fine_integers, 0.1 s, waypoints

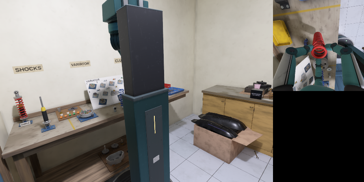R 430 -503 1000, 1 -2 -100, -80 61 -2, 38, tips 0 -25 152, 25 15 152, -24 14 152. Base. Camera -648 431 1233, 79 -56 -25, -59 -80 -8
43050,-50277,99990,13935,-28141,406,3818,0,-2510,15194,2547,1470,15156,-2396,1383,15182,0,0,0

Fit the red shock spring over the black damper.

44993,-44258,105990,16181,-26999,1227,2356,0,-1361,14793,995,619,14555,-846,533,14531,0,0,0
